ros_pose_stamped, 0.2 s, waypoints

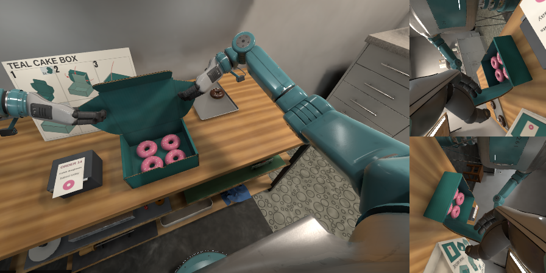R 621 -148 199, 57 58 -58, -71 70 0, 40, tips 15 19 124, 21 75 125, 4 74 126. L 622 146 198, 56 -59 -58, 72 70 -1, 40, tips 15 -19 124, 21 -74 126, 4 -74 125. Base. Camera 156 -28 535, 59 -24 -77, -37 -93 0
right_pose: {position: {x: 0.6207, y: -0.1485, z: 0.1986}, orientation: {x: -0.341, y: 0.820, z: 0.178, w: 0.423}}
right_gripper: {position: 0.0402}
right_thumb: {thumb_x: 0.0148, thumb_y: 0.0192, thumb_z: 0.1244}
right_index: {index_x: 0.0209, index_y: 0.0746, index_z: 0.1251}
right_middle: {middle_x: 0.0038, middle_y: 0.0742, middle_z: 0.1257}
left_pose: {position: {x: 0.6216, y: 0.1463, z: 0.1979}, orientation: {x: 0.346, y: 0.819, z: -0.181, w: 0.420}}
left_gripper: {position: 0.0403}
left_thumb: {thumb_x: 0.0152, thumb_y: -0.0189, thumb_z: 0.1243}
left_index: {index_x: 0.0212, index_y: -0.0740, index_z: 0.1255}
left_middle: {middle_x: 0.0041, middle_y: -0.0744, middle_z: 0.1247}
base: {forward: 0.0000, left: 0.0000, turn_left: 0.000}

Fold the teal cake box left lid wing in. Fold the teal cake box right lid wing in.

right_pose: {position: {x: 0.6136, y: -0.1465, z: 0.1986}, orientation: {x: -0.283, y: 0.842, z: 0.148, w: 0.434}}
right_thumb: {thumb_x: 0.0149, thumb_y: 0.0191, thumb_z: 0.1244}
right_index: {index_x: 0.0209, index_y: 0.0740, index_z: 0.1253}
right_middle: {middle_x: 0.0038, middle_y: 0.0738, middle_z: 0.1256}
left_pose: {position: {x: 0.6148, y: 0.1435, z: 0.1979}, orientation: {x: 0.284, y: 0.843, z: -0.149, w: 0.432}}
left_gripper: {position: 0.0405}
left_thumb: {thumb_x: 0.0148, thumb_y: -0.0183, thumb_z: 0.1239}
left_index: {index_x: 0.0210, index_y: -0.0748, index_z: 0.1247}
left_middle: {middle_x: 0.0041, middle_y: -0.0743, middle_z: 0.1248}
